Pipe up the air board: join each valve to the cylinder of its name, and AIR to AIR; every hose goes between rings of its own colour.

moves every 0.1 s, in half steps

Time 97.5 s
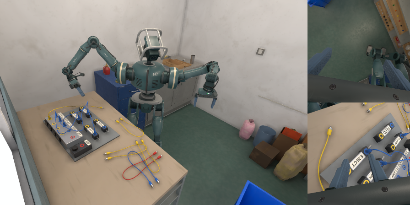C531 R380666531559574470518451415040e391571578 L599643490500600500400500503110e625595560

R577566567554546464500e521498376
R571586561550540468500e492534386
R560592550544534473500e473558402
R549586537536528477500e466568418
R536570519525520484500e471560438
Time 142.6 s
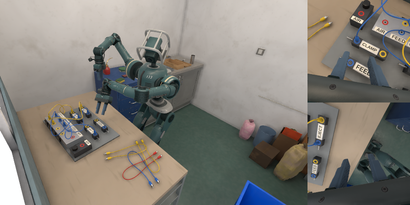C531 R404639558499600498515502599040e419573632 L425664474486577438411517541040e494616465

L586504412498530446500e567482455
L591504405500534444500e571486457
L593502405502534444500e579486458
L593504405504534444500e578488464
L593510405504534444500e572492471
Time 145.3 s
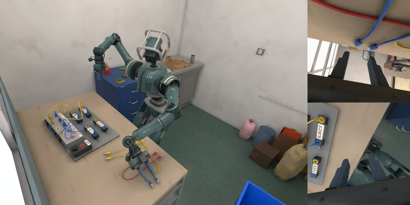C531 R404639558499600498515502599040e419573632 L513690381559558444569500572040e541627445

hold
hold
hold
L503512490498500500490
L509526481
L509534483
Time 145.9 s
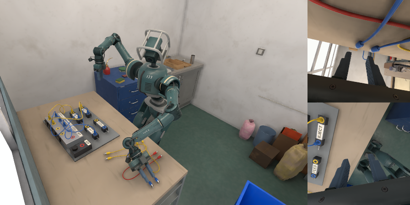C531 R404639558499600498515502599040e419573632 L514692379559557443569500572030e540629445

L505532490500502500500
L502524496
L502518498
L500514500
L500512500
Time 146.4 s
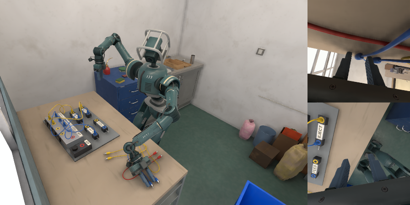C531 R404639558499600498515502599040e419573632 L514698378559557443570500572030e539632445

hold
hold
hold
L500508500502500500470
hold
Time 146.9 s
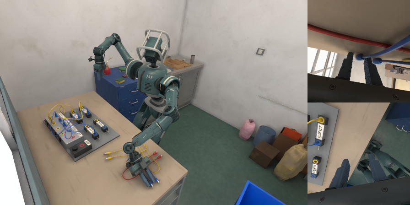C531 R404639558499600498515502599040e419573632 L514698378559556442570501572020e539632445

hold
hold
hold
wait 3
L502486504
L499462508502502500500
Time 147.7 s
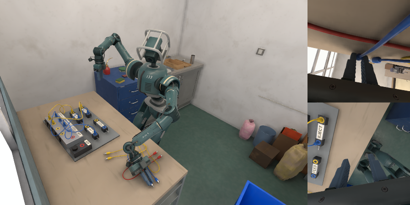C531 R404639558499600498515502599040e419573632 L514696378559557442570500572012e539632445

L483430517500508498500
L470416530496514496500e520448501
L459410539496516494500e516450503
L457410543496518494500e516452505
L455410543494520494500
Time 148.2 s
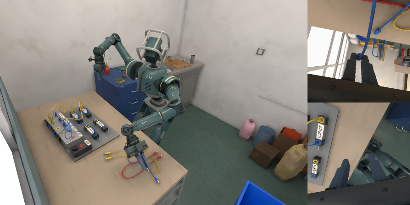C531 R404639558499600498515502599040e419573632 L507677386553553434578500563012e544621445

L457410543494520494500
L457410543494518494500
L455408543494518494500
L455410543494518496500
L455410543494520496500e497454512
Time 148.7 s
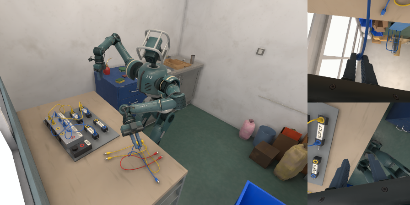C531 R404639558499600498515502599040e419573632 L495651399541546421589500546012e546611447

L455410543494520496500
L455408543492520497500
L455408541492520497500
L455406537492520497500
L454402527492520497500
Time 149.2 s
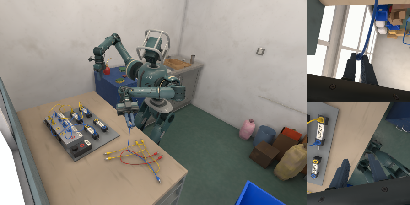C531 R404639558499600498515502599040e419573632 L484626410527539412596500529012e544600451

L453402513492520499500e489456521
L454400495492522499500e491458521
L453398483492522499500e493464519
L454400471490522499500e491470517
L453402467490522499500
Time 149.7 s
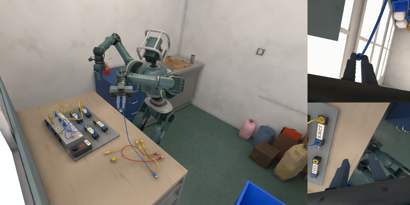C531 R404639558499600498515502599040e419573632 L471601407510532406599500511012e541590456

L455404463490522499500
L457404461490520501500
L457402459490520501500
L455404461490522501500
L455404461490522501500
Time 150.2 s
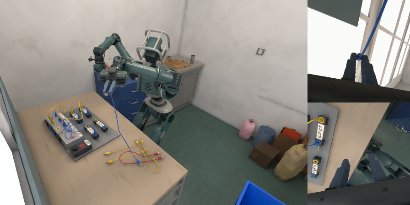C531 R404639558499600498515502599040e419573632 L460575398493524403600500492012e536585459

L457406461490520501500e465480521
L457408461492520501500
L461414465492520501500
L470434472494516502500
L479456482494510502500
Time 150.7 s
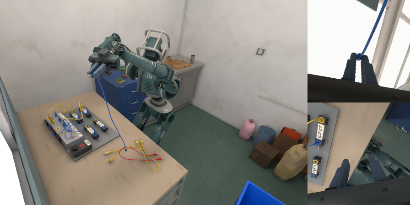C531 R404639558499600498515502599040e419573632 L450555389477518404597500477012e525581464

L487478489
L496492496
hold
hold
hold
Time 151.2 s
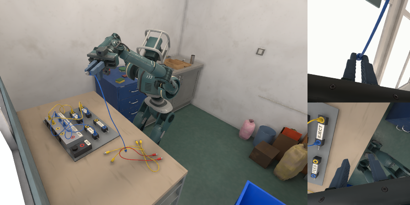C531 R404639558499600498515502599040e419573632 L449553389476517404597500476012e523581465

hold
hold
hold
hold
hold
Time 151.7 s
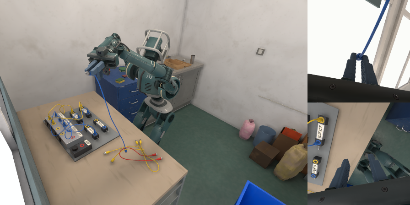C531 R404639558499600498515502599040e419573632 L449553389476517404597500476012e523581465

hold
hold
hold
hold
L500518500
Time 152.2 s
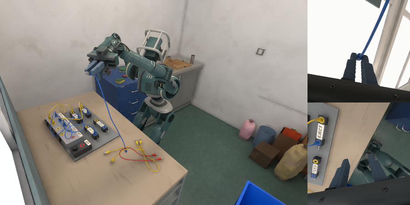C531 R404639558499600498515502599040e419573632 L449553389476517404597500476012e523581465

L500540500
L500558498
L500566500
L500568500
L500566500e527516484
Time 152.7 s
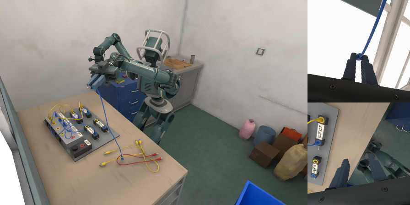C531 R404639558499600498515502599040e419573632 L449568389476517404597500476012e530586460

L500566500
L500560498
L505520486
L512476471
L514446467
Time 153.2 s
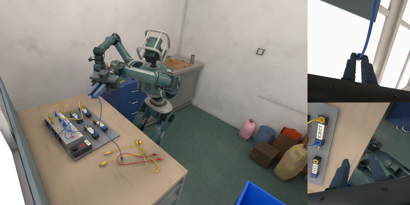C531 R404639558499600498515502599040e419573632 L450573385476517404597500476012e532588457

L514442467
L514442467
L514444467
L512452473
L509464479
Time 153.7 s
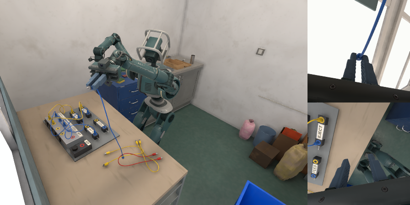C531 R404639558499600498515502599040e419573632 L453560377476517404597500476012e526586461

L505480488
hold
hold
L500500500
hold
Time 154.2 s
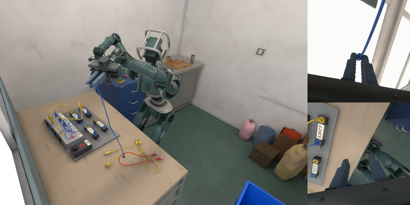C531 R404639558499600498515502599040e419573632 L454558376476517404597500476012e524586462

hold
hold
hold
hold
hold
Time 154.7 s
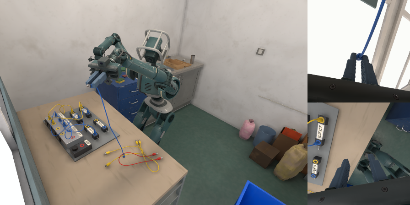C531 R404639558499600498515502599040e419573632 L454558376476517404597500476012e523586462

hold
hold
L500500504
L497502520
L497504538
L494506557e534486502
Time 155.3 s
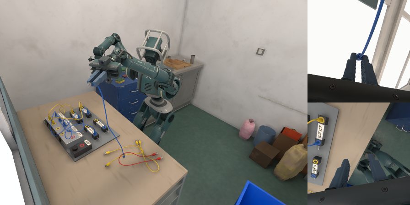C531 R404639558499600498515502599040e419573632 L453559381476517404597500476012e526585461

L493508569e534484504
L491508573e529484506
L491508573
L491508573
L491508573
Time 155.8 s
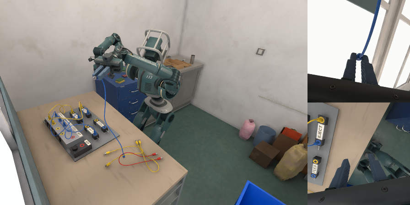C531 R404639558499600498515502599040e419573632 L452561400476516404597500476012e533581462

L491510573
L491508573
L491508573
L491508573502502500500
L491508575e499482516
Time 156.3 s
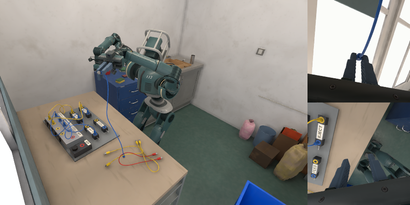C531 R404639558499600498515502599040e419573632 L450564419476517405597500475012e535579464

L491508575e495480518
L491508575
L491508573
L493510573
L493508569
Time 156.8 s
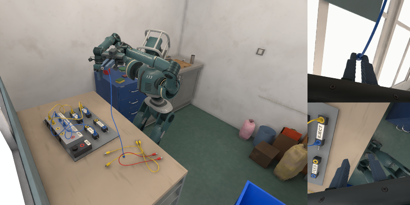C531 R404639558499600498515502599040e419573632 L449566438476517405597500475012e533574469

L494506559
L495504542
L498504522
hold
hold
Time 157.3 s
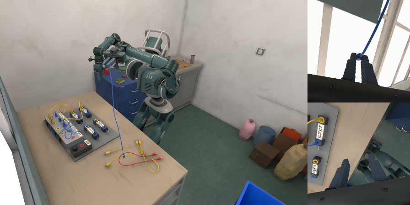C531 R404639558499600498515502599040e419573632 L448567446476517404597500475012e531572471

hold
hold
hold
L493500513
L484500525
L477498538
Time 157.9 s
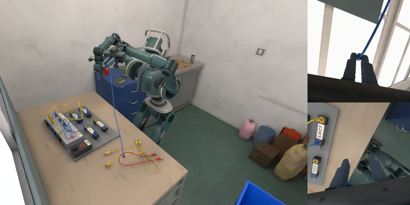C531 R404639558499600498515502599040e419573632 L447567448476517404597500475012e529572473

L477498540e474486526
L477500540
L479500540
L480500534
L484500527
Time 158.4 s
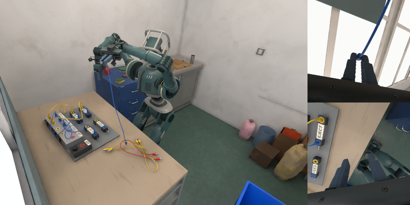C531 R404639558499600498515502599040e419573632 L441567458476517404597500475012e522569478

L491500515
hold
hold
hold
hold
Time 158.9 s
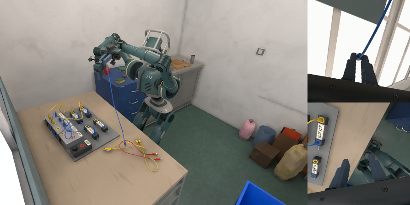C531 R404639558499600498515502599040e419573632 L440567460476517404597500475012e521569480

hold
hold
L502498498
L509490483
L517482463
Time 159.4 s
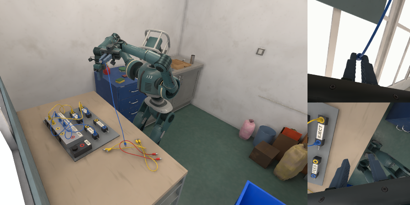C531 R404639558499600498515502599040e419573632 L441566459476517404597500475012e521569479

L528474442
L533470427
L537470423
L536476421e542510477
L536482419e540512477
